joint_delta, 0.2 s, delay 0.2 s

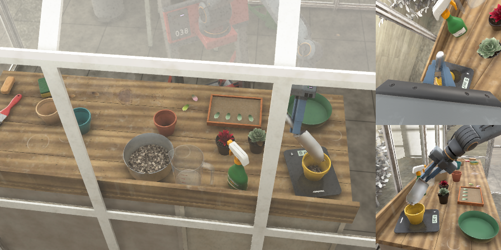R joints -4 31 76 -43 45 -44, 881 -72 221, 57 -44 -69, -72 13 -68, 17. Torso joints 567. Camera 1729 -769 1522, -60 22 -77, 38 92 -4

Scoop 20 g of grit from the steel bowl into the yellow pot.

R512502483612559659483
